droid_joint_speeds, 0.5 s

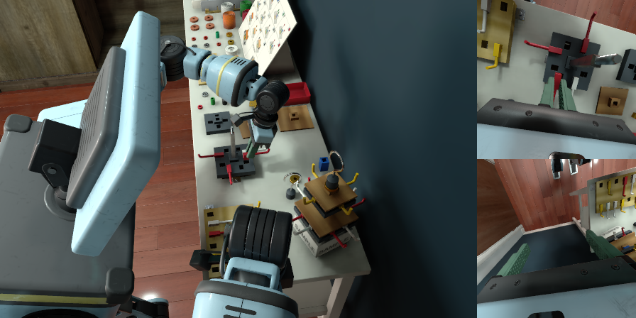R joints 154 44 -95 112 -56 100 -110, 388 -189 1182, 0 0 -100, 0 100 0, 110. L joints 123 59 -105 98 104 -96 38, 450 360 942, -30 -1 -95, -1 100 -1, 11. Torso joints 426. Base. Camera 342 -451 1837, 6 66 -75, 99 -13 -3

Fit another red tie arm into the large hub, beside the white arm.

[0.00, 0.00, 0.00, 0.00, 0.00, 0.00, 0.00, 0.00, -0.05, 0.01, -0.02, -0.03, -0.04, 0.05, -0.05, 1.00, -0.001, 0.000, 0.000, 0.000]
